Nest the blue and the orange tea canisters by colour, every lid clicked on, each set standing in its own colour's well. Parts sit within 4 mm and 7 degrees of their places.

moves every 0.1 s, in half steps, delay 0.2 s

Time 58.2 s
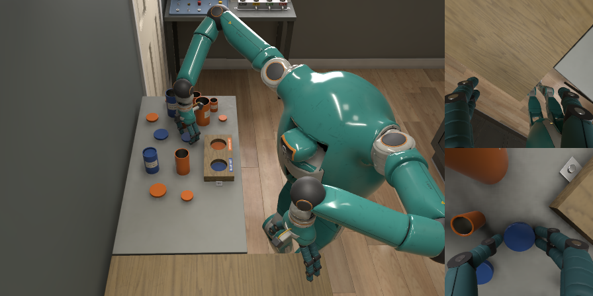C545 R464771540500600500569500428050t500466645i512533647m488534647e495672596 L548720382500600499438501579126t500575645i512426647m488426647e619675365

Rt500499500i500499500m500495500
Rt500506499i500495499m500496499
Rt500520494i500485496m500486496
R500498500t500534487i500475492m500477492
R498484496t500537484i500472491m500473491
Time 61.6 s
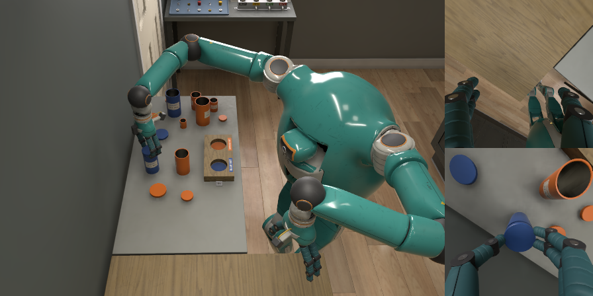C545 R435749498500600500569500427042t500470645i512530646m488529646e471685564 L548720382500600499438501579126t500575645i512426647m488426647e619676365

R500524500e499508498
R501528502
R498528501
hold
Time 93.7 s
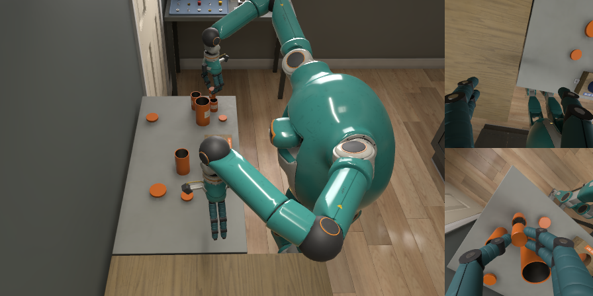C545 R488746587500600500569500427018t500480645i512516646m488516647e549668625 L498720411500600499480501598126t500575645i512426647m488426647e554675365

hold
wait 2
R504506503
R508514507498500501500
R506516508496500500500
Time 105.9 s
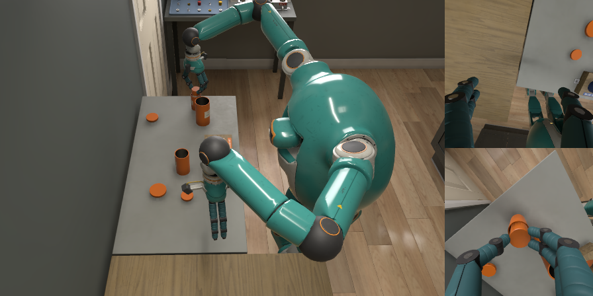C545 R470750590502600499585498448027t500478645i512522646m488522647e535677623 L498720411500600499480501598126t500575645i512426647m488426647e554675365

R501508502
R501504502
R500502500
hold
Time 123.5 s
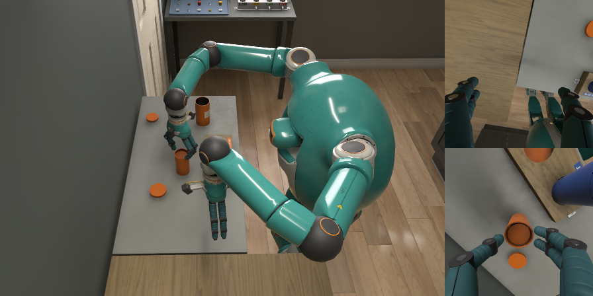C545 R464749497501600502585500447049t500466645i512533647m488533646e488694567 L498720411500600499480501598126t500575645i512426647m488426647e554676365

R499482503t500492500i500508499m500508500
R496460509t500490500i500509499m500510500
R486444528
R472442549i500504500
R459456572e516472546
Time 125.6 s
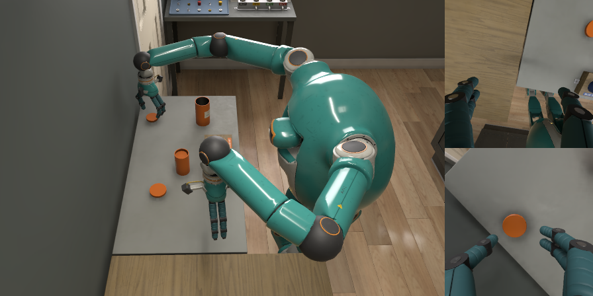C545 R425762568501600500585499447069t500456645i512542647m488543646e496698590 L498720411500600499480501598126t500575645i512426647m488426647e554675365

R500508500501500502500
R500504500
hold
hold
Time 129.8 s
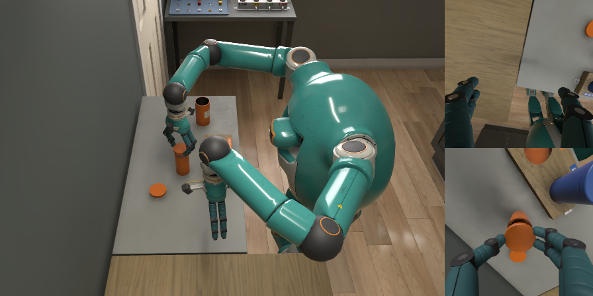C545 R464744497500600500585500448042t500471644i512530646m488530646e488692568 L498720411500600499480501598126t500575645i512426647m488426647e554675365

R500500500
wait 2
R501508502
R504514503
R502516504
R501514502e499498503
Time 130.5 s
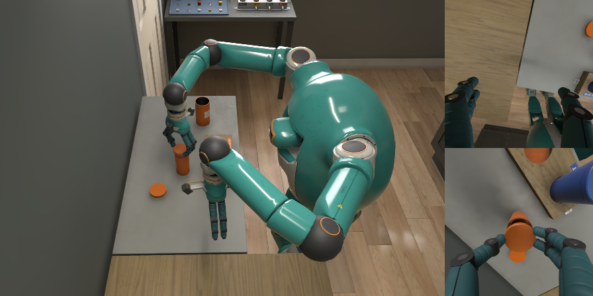C545 R464745497500600500585500448042t500471644i512530646m488530646e488693568 L498720411500600499480501598126t500575645i512426647m488426647e554675365

R501514502
R500514500
R500516500
R500516500
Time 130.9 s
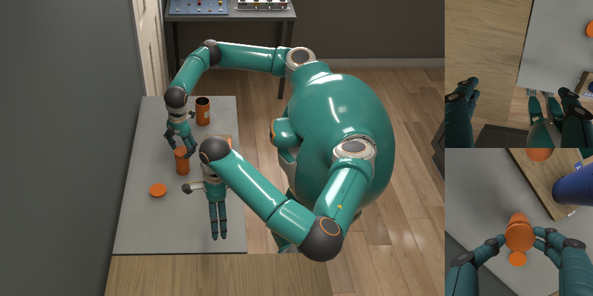C545 R464748498500600500585500448042t500471644i512530646m488530646e488694568 L498720411500600499480501598126t500575645i512426647m488426647e554676365

R500522500
R500526500
R500526500
hold
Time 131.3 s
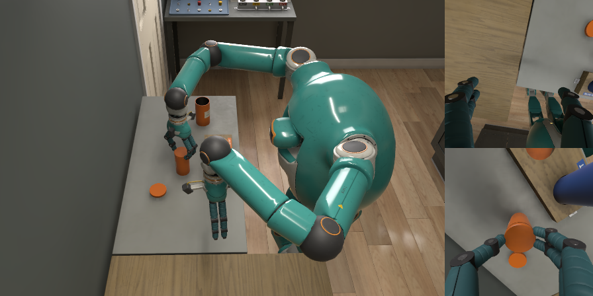C545 R464750498500600499585500448042t500471644i512530646m488530646e488694569 L499720411500600499480501598126t500575645i512426647m488426647e554675365

hold
hold
R500506500t500533487i500474493m500474493
R500488504t500527491i500478495m500479495
R502466517t500524493i500481496m500482496
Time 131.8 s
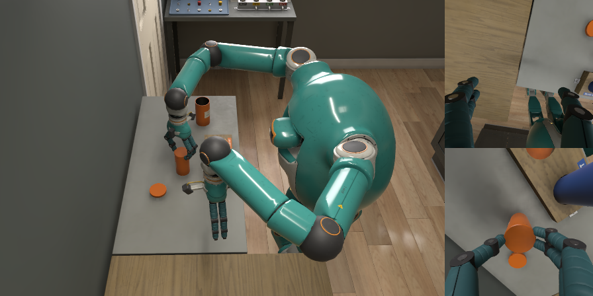C545 R464750498500600499585499448042t500470644i512530646m488530646e488695569 L499720411500600499480501598126t500575645i512426647m488426647e554676365

R506442533t500520494i500483496m500483496
R512432557t500515496i500487497m500487497
R517432577t500513497i500488498m500488498
R517436586
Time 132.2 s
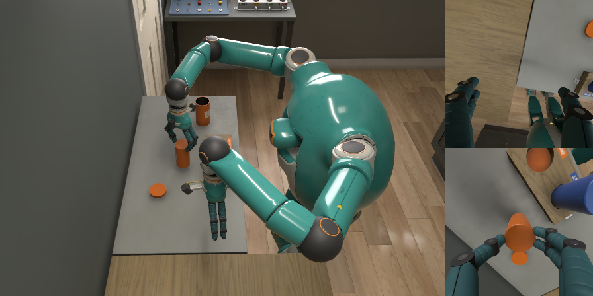C545 R465741503500600499585500448043t500470645i512531647m488531646e489691572 L498719411500600499480501598126t500575645i512426647m488426647e554675364

R517444591502500499500t500514497
R519450594e546466577
R520452596e553466574
R519456599e559470573
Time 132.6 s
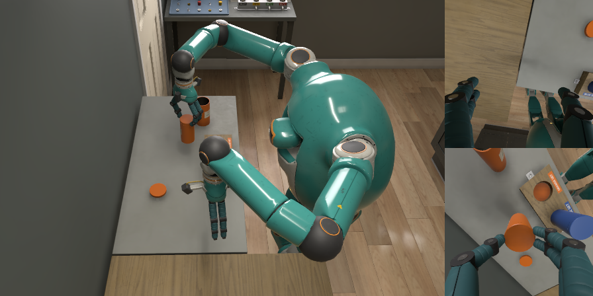C545 R469728522500600500585500448044t500469645i512530647m488531647e496684588 L498720411500600499480500598126t500575645i512426647m488426647e554675365

R520460601
R521468602
R520470601
R518482588
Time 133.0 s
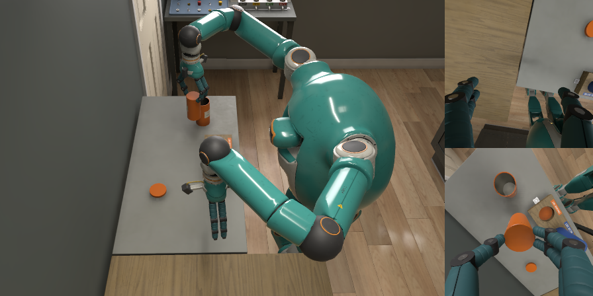C545 R473719544500600500585500448044t500469645i512530647m488531647e509678605 L498720411500600500480500598126t500575645i512426647m488426647e554675365

R515494574
R510504552
R505510531
R502512512
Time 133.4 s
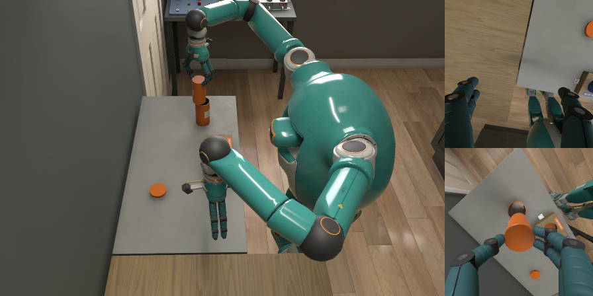C545 R477716563500600500585500448044t500469645i512530647m488531647e524674616 L498720411500600499480500598126t500575645i512426647m488426647e554675365

R500508504
R500504500
hold
hold
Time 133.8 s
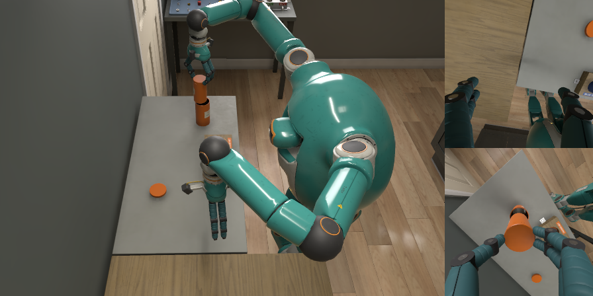C545 R477718565500600500585500448044t500469645i512530647m488531647e528673619 L498720411500600499480501598126t500575645i512426647m488426647e554675365

hold
R506506506499498498500
R508510511
R508512511497500499500
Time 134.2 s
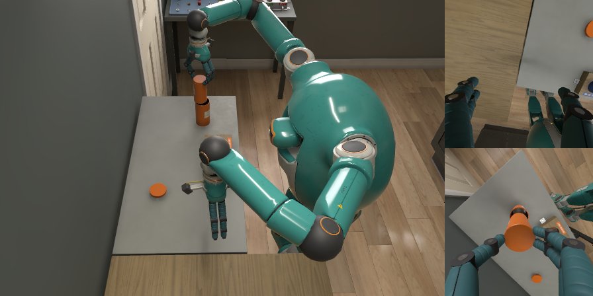C545 R477718565500600500585500448044t500469645i512530647m488531647e527673619 L498720411500600499480501598126t500575645i512426647m488426647e554675365

R506512506
R502512504
R500512500
R500516500
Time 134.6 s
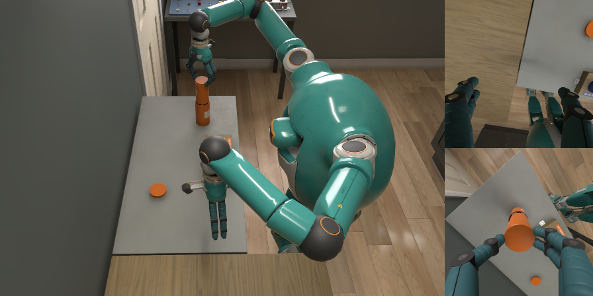C545 R479721567501600499586499448044t500469645i512530647m488531647e531673620 L498720411500600499480501598126t500575645i512426647m488426647e554675365

R503524501
R503536501
R500546500
R500556500
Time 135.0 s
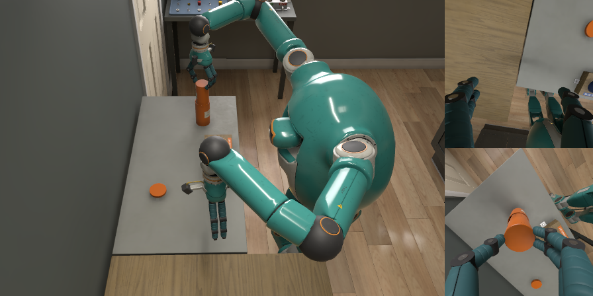C545 R479726567501600499586499448044t500469645i512530647m488531647e531674621 L498720411500600499480501598126t500575645i512426647m488426647e554675365

R500560500
R500552500
R502540499
R502526499
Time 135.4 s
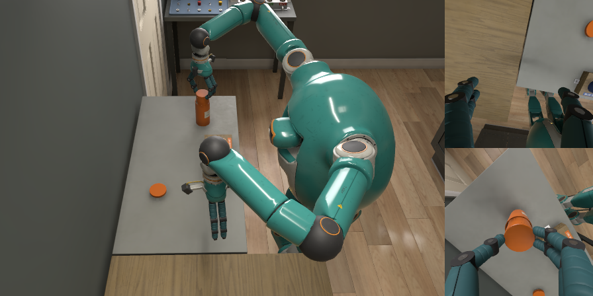C545 R479738567501600499586499448044t500469645i512530647m488531647e531676621 L498720411500600499480501598126t500575645i512426647m488426647e554675365

R500516500
R500508500
R500504500
hold
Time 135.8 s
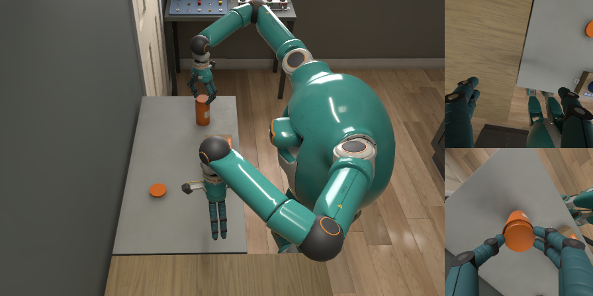C545 R479744567501600499586499448044t500469645i512530647m488531647e530678621 L498720411500600499480501598126t500575645i512426647m488426647e554675365

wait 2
R500500500t500511497i500491498m500492498
Rt500504499i500497499m500497499
Rt500499500i500501500m500501500
Rt500498500i500502500m500502500
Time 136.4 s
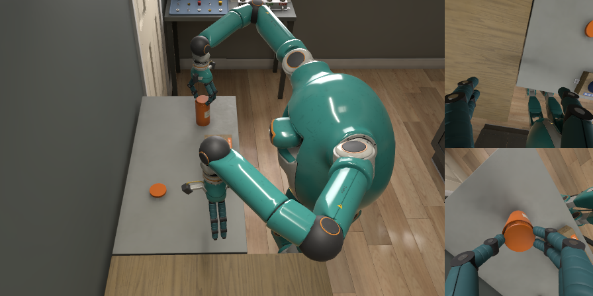C545 R479744567501600499586499448044t500469645i512530647m488531647e530678621 L498720411500600499480501598126t500575645i512426647m488426647e554675365

Rt500497500i500503500m500503500
Rt500496500i500504500m500504500
Rt500495500i500505500m500504500
hold
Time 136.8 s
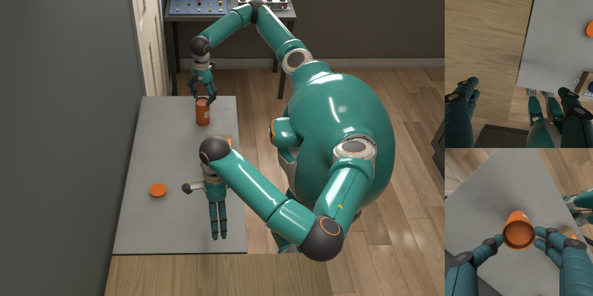C545 R479744567501600499586499448049t500466645i512533647m488533647e530678621 L498720411500600499480501598126t500575645i512426647m488426647e554675365

Rm500502500
hold
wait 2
R495490487t500492500i500508500m500508500
R488482470t500490500i500510500m500510500e475500486
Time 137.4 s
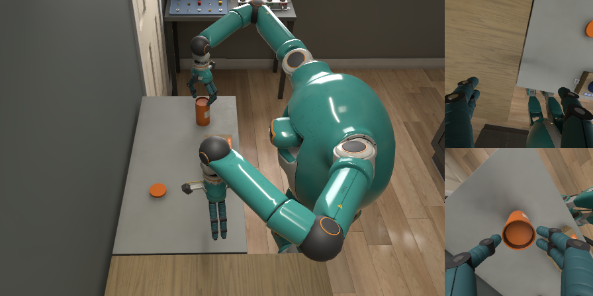C545 R479744567501600499586499448057t500462645i512537647m488537647e530678621 L498720411500600499480501598126t500575645i512426647m488426647e554675365

R479484443
R471490420
R466498407
R463502402501500502500
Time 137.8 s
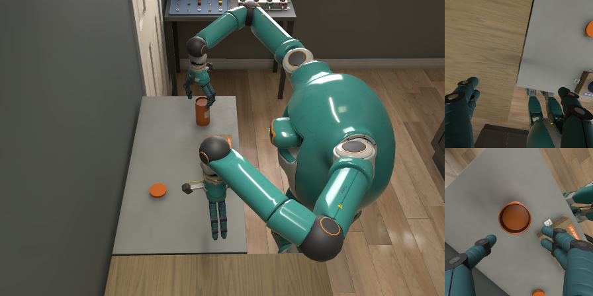C545 R476741558501600499586499448075t500453645i512546647m488545647e524679618 L498720411500600499480501598126t500575645i512426647m488426647e554675365

R464508399
R464510399
R464514399
R464516399
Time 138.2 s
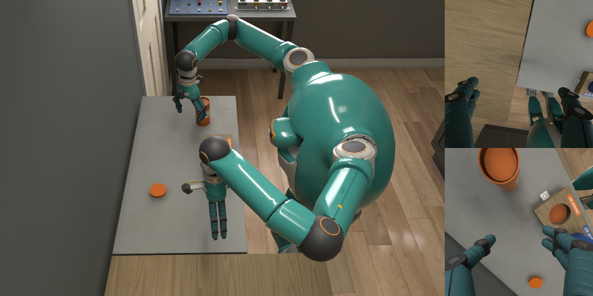C545 R467742534501600499585499448077t500452645i512546647m488546647e503688600 L498720411500600499480501598126t500575645i512426647m488426647e554675365

R464518399e450514407
R464518399501500502500e457510403
R463522402e464514404
R465526401
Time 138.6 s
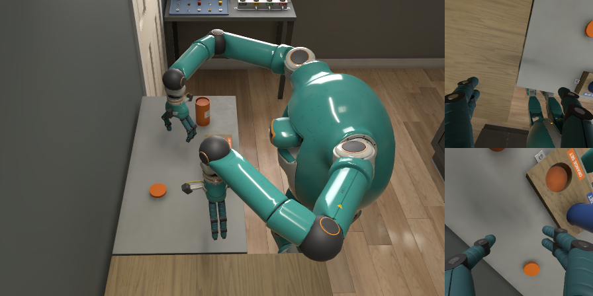C545 R459746512501600500585499448077t500452645i512546647m488546647e491692579 L498720411500600499480501598126t500575645i512426647m488426647e554675365

R464526404
R465528405
R467536404
R467542409
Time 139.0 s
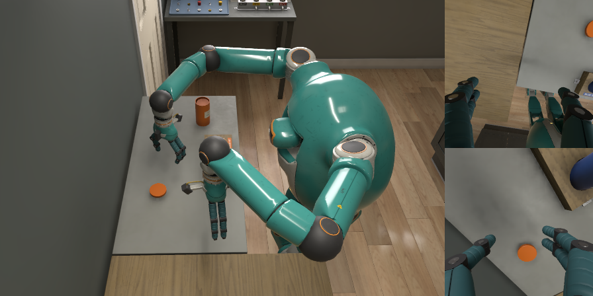C545 R452751493501600500585499448077t500452645i512546647m488546647e487695562 L498720411500600499480501598126t500575645i512426647m488426647e554675365

R471544425
R479544443
R486536466
R494526485
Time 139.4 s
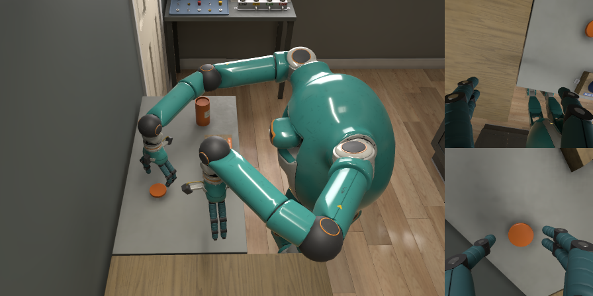C545 R446760474501600500585499448077t500452645i512546647m488546647e487699538 L498720411500600499480501598126t500575645i512426647m488426647e554675365

R497516495
R499510498
hold
hold
